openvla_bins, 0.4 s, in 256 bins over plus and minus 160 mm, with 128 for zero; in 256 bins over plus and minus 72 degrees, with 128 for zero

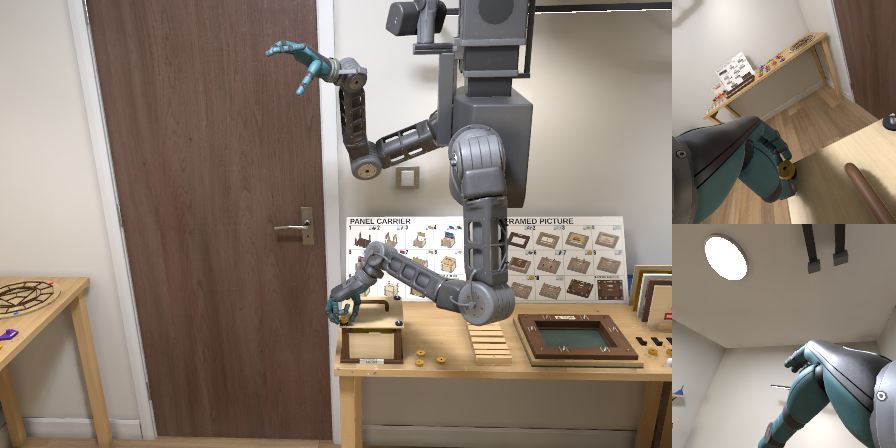R -121 -382 1490, -60 59 -54, -51 -81 -31, 96, tips 15 -12 123, 21 106 124, 4 106 125, -13 107 122. L 24 269 1704, 2 93 36, 100 -4 5, 28, tips 15 -25 124, 24 -68 126, 6 -68 125, -10 -40 66. Base. Camera 992, -3 -94 -35

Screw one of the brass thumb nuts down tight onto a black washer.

128 128 128 128 128 128 255 128 128 128 128 128 128 128 128 128 128 128 128 128 128 128 127 75 108 44 128 123 128 128 131 128 128 130 128 128 128 128 128 128 128
